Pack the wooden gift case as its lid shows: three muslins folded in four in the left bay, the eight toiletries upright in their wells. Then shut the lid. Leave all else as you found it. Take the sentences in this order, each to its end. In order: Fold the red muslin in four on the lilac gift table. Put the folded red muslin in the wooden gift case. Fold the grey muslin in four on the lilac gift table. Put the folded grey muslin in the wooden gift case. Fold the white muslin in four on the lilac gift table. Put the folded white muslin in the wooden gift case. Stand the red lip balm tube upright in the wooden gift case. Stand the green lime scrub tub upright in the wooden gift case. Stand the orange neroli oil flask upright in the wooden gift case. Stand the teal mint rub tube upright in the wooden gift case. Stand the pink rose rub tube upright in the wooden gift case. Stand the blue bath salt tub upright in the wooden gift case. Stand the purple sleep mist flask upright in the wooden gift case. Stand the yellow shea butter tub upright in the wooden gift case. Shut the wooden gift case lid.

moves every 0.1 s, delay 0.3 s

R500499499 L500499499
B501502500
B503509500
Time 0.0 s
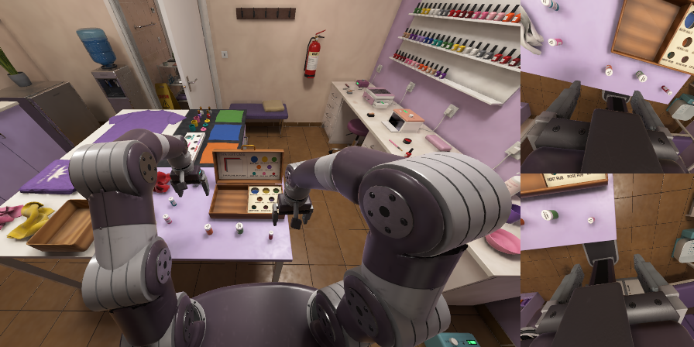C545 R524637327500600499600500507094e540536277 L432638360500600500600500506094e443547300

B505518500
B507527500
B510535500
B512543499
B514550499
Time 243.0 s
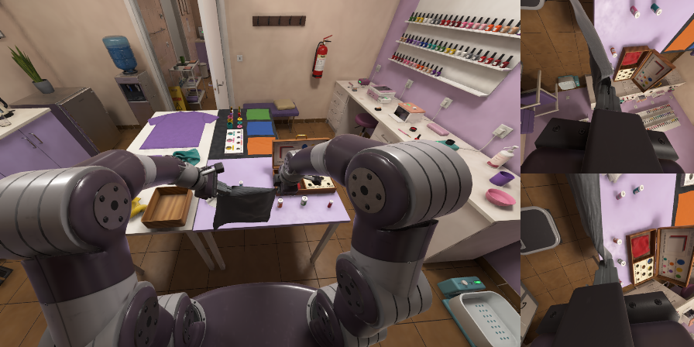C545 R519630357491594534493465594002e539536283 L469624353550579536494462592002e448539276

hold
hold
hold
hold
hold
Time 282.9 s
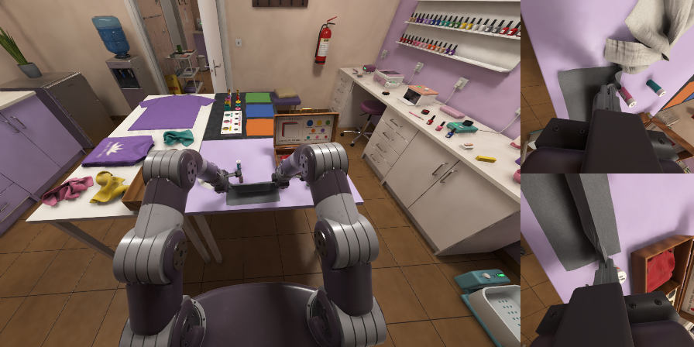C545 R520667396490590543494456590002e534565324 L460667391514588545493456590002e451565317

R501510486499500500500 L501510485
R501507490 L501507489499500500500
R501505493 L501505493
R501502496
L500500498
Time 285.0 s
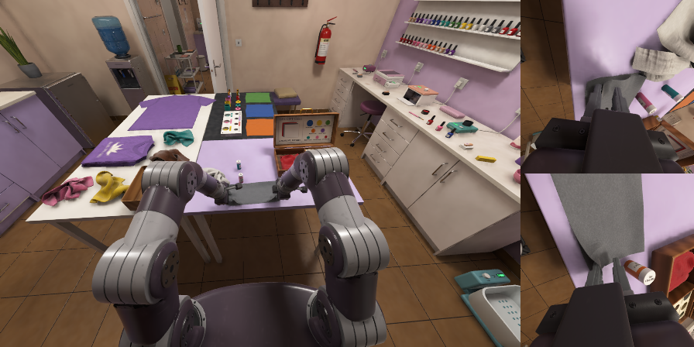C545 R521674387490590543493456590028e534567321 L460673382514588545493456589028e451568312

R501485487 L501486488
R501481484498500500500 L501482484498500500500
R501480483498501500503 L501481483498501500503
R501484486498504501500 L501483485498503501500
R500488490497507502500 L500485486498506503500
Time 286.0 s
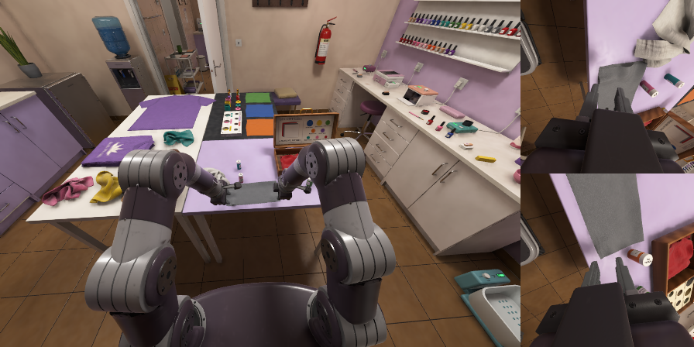C545 R521662377493592539506462592031e534554313 L461661371515591539507460591031e451554304

R499494495497517504500 L496489489499516506500
R499495494496517504500e497496500 L496489489499516506500e499497496
R499494494496517504500 L496488489498516506503
R499495495496517504500 L495488489498516507500
R499495495496517504504 L494489489498516507500
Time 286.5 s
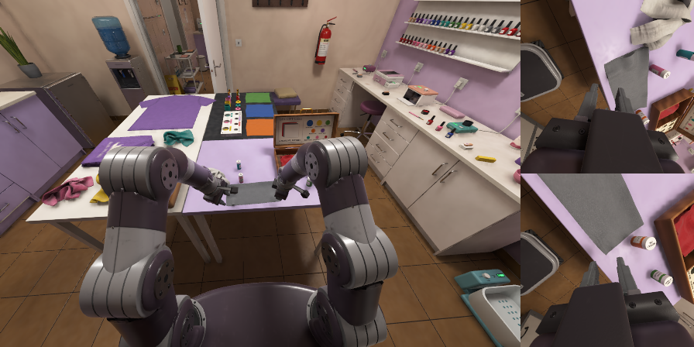C545 R521659375498594533542471586035e533553311 L459654365516594531543465583034e450550299

R499495495496517503500 L494489490499516506500
R498496495497517503500 L494490490499516506503
R498496495497517504500 L493490490498516506500
R498496495496517504500 L492490491498516506500
R498496496496517504500 L492491491498516506500
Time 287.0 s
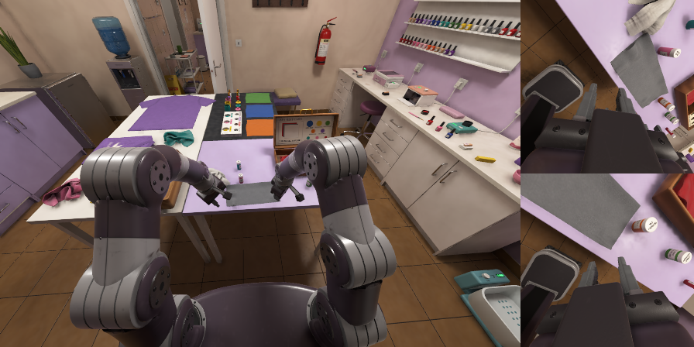C545 R521657372502596527569480569039e532552310 L456649360512596524570474566040e450546294

R498497497496517504504 L491491491499516506500
R498497497497517504500 L490491492499516506500
R498497496497517504500 L490492492498516506504
R498497496496516504500 L490492493498516506500
R497498497496516504500 L489492493499516506505
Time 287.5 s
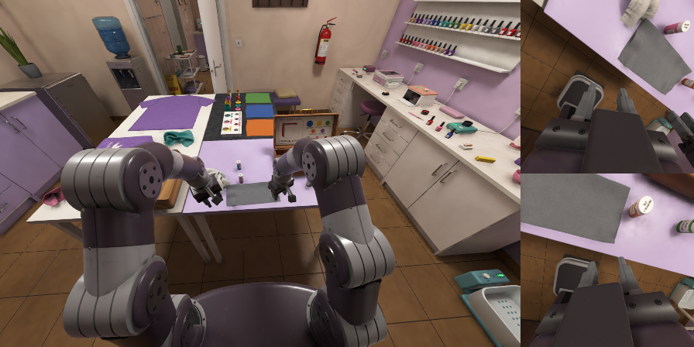C545 R520656371502598519588489546043e532552311 L451644355508598519588484545040e449544290

R497499498497516503500 L489493494499516506500
R497499497497515503503 L490494494499514506500
R498499498498512503500 L492496495499510505500
R499500498498507502500 L495497497499507503500
R500500499499503501500
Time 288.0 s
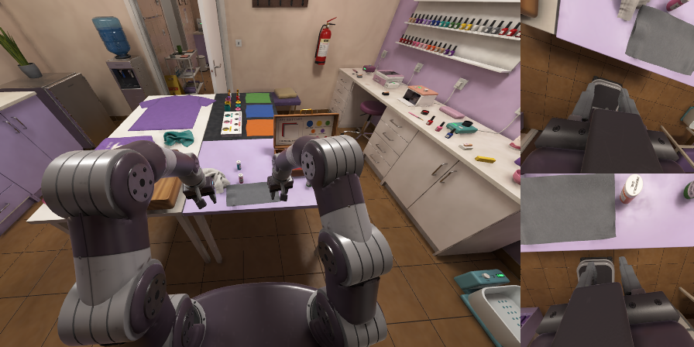C545 R518655369500599513598497517043e532553312 L445640352502599515599495516045e448542287

hold
L500499499500500500500
hold
hold
hold
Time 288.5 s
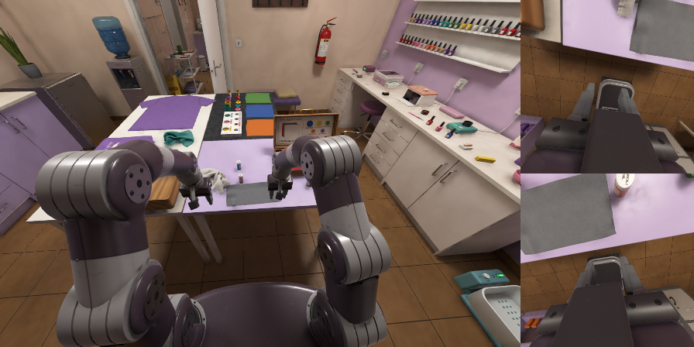C545 R517655369499599510600500508046e532553312 L443640351500599514600499507045e448542287

R500499499 B504500500
B516500500
B531500500
L500502504 B543500500
B547500499
B542500499
B531500500
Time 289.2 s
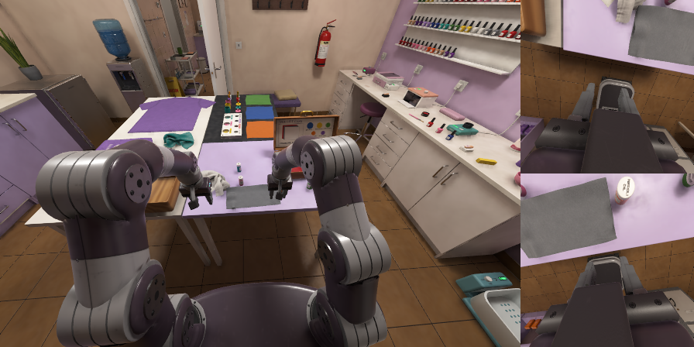C544 R517654370499599511600500508046e531553317 L443639352500599514600499507045e448542292

B515500500
hold
hold
hold
hold
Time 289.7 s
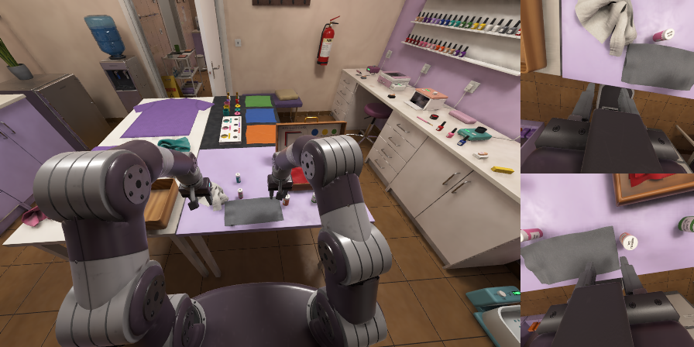C545 R517655368499599510600500508046e532553310 L444640350500599514600499507045e448542285

hold
hold
hold
hold
hold
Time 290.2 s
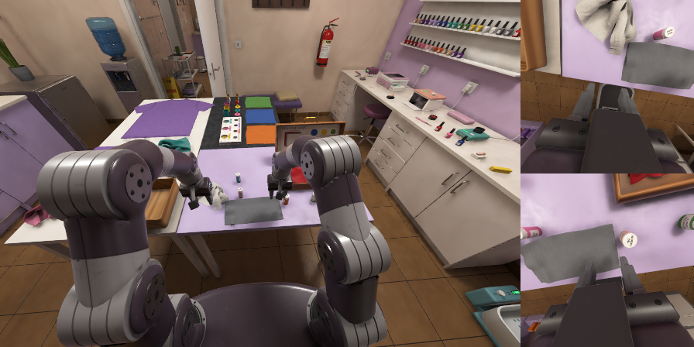C545 R517655369499599510600500508046e532553312 L443640351500599514600499507045e448542287

hold
R500501499499500500500
R500503498
R500505498498500500500
R500505498
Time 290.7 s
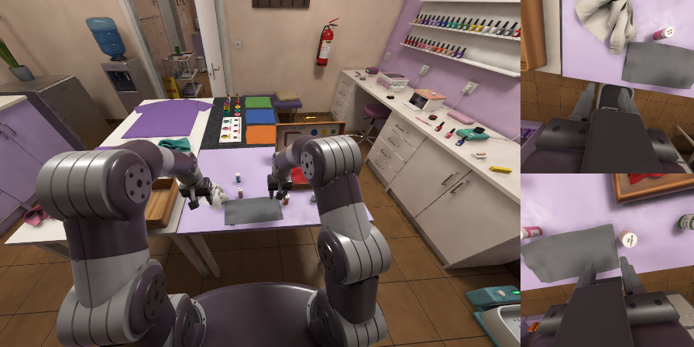C545 R517655369499599510600500508046e532554312 L443640351500599514600499507045e448542287

R500505498498500500500
R500505497498500500500
R501505498498500500500
R501505498498500499500
R500505498498500499500
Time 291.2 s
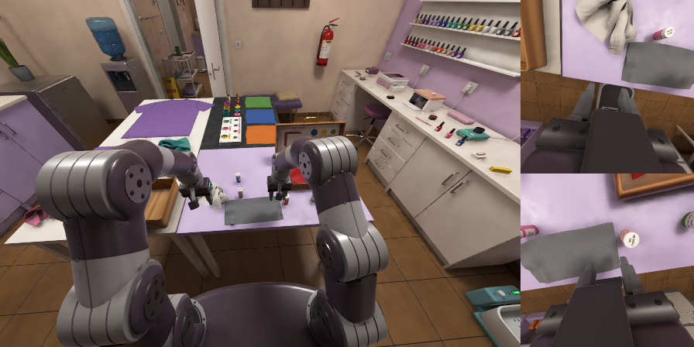C545 R517658368499600506600500508046e531556315 L443640351500599514600499507045e448542287

R500504498498500500500
R500504498498500500500
R500505498
R500505499499500500500
R500505499
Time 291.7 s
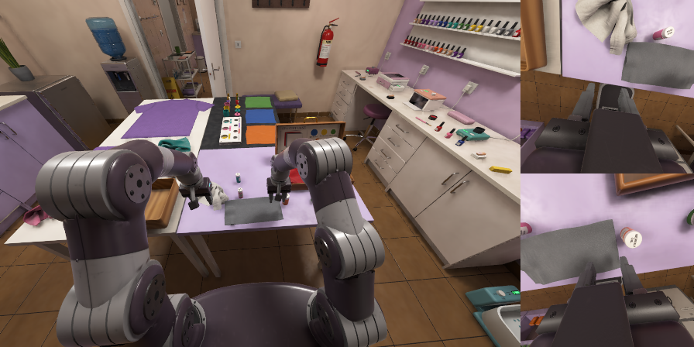C545 R517661368500600502600500508046e531558317 L443640351500599514600499507045e448542287

R500505499
R500505499
R501504499499500500500
R501504499
R500505499
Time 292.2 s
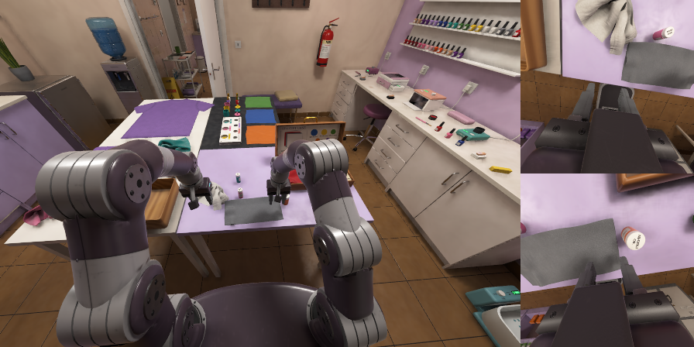C545 R517664367500600501600500508046e530560319 L443640351500599514600499507045e448542287

R500505499
R500505499
R500505499
R500504499
R500504499
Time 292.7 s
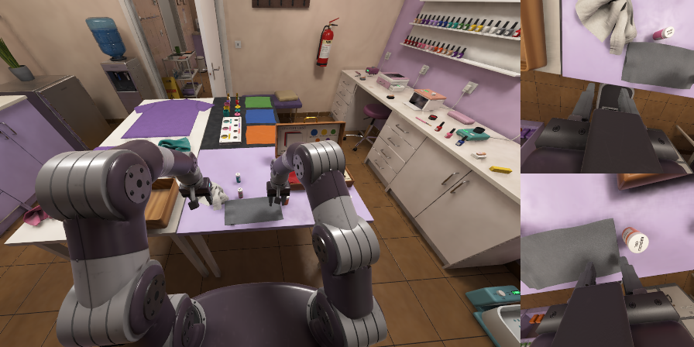C545 R517667367500600500600500508046e530562320 L443640351500599514600499507045e448542287

R501505499
R501505499
R500505499
R500505499
R500505499
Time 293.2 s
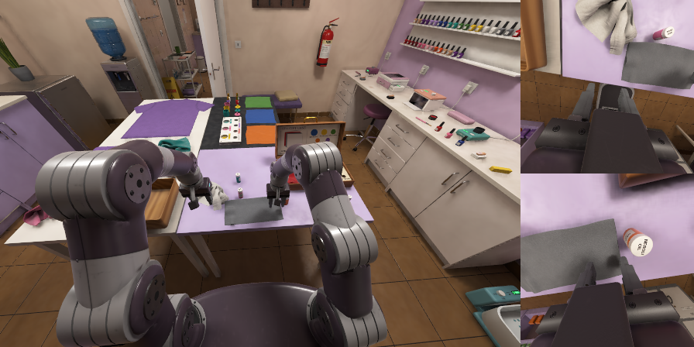C545 R517671367500600500600500508046e530564322 L443640351500599514600499507045e448542287

R500505499
R500504499
R500504499
R500505500
R501505500
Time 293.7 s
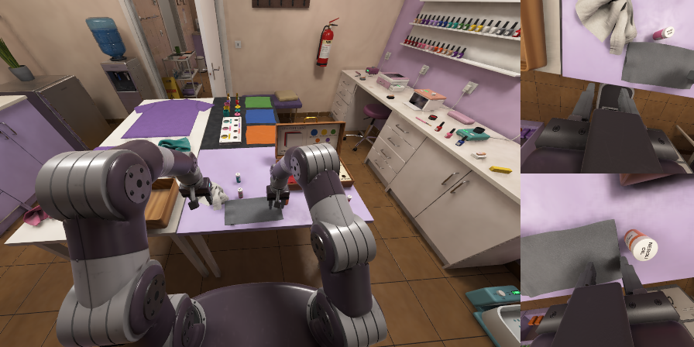C545 R517674367500600500600500508046e529565323 L443640351500599514600499507045e448542287

R501504499
R500504499
R500504499
R500502499
hold
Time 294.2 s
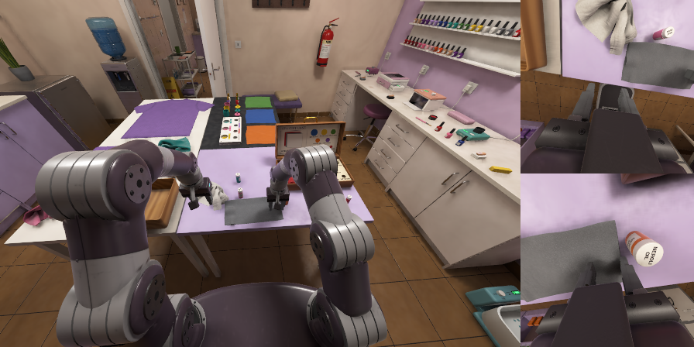C545 R517677367500600500600500507046e529567324 L443640351500599514600499507045e448542287

hold
R499500499
R498502499
R497502499
R498502499
R500503499
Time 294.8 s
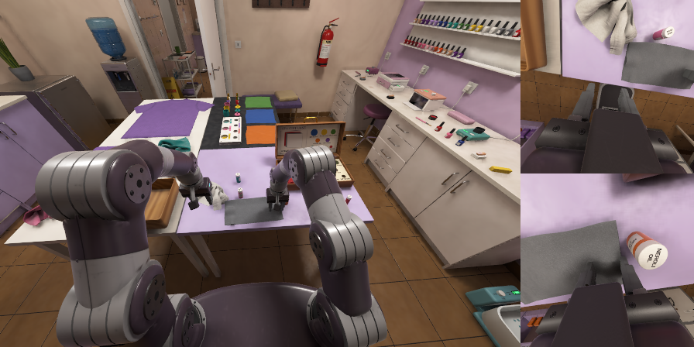C545 R517678367500600500600500507046e528568325 L443640351500599514600499507045e448542287

R501503499
R501503499
hold
R501503499500500500492
hold
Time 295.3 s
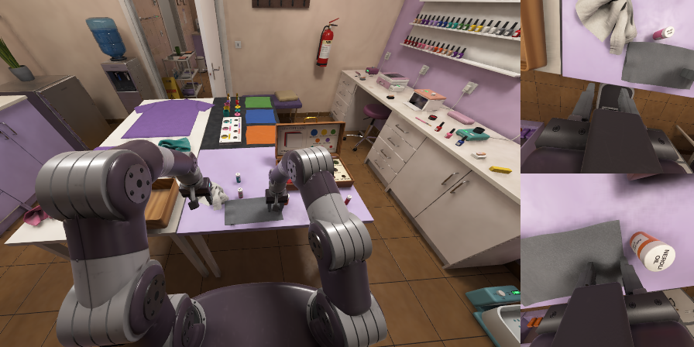C545 R516679368500600500600500507046e528569325 L443640351500599514600499507045e448542288

hold
hold
R500502499500500501494
hold
hold
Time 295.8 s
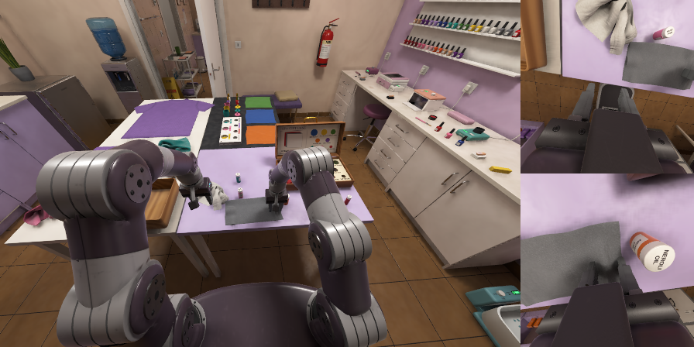C545 R516679368500600500600500507039e528569325 L443640352500599514600499507045e448542288

R500503498500500500500
R500503498500500500494
hold
R501502499
hold
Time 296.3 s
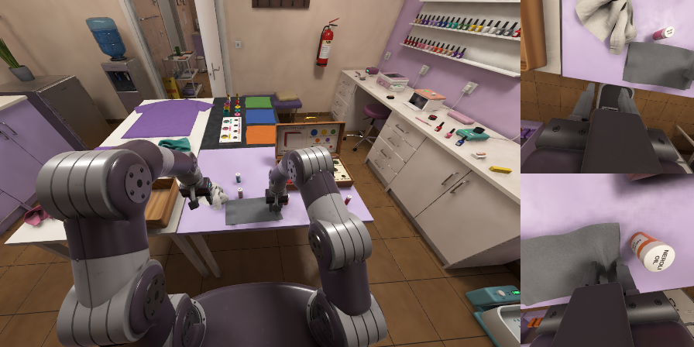C545 R516679368500600500600500507028e528569325 L443640351500599514600499507045e448542288

R500503499500500500494
hold
hold
R500502498
R500502498500500501493
R500503499
